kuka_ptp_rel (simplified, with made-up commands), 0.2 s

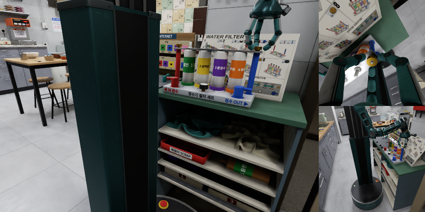R joints -75 15 97 22 -79 147, 155 432 975, 0 0 -100, 34 -94 0, 36, tips 0 -26 152, 22 13 153, -23 13 152. Torso joints 824. Base. Camera 241 -335 983, -53 78 -35, 82 57 2

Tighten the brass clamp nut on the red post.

PTP_REL {A1 -0.01, A2 0.20, A3 0.81, A4 -0.08, A5 -0.92, A6 0.40}
GRIP(35.5)
